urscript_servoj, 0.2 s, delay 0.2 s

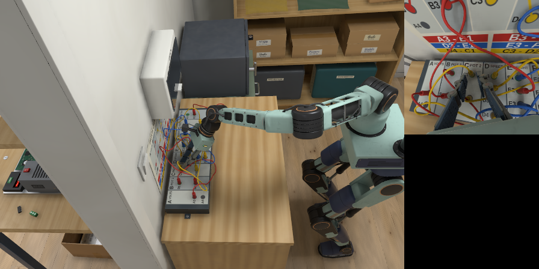R joints -42 72 -65 85 -76 -52 108, 748 104 851, 53 19 -82, 33 -94 -1, 28. Torso joints 332. Base. Camera 506 942 2005, 12 -65 -75, -99 -7 -10
servoj([-0.7346, 1.2624, -1.1277, 1.4793, -1.3199, -0.9010, 1.8831])
rq_move(204)
set_torso([0.332])
set_base([0.000, 0.000, 0.0000])

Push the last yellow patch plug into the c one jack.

servoj([-0.8256, 1.1012, -1.2431, 1.6291, -1.4375, -0.9844, 1.8888])
set_base([0.000, 0.000, 0.0001])
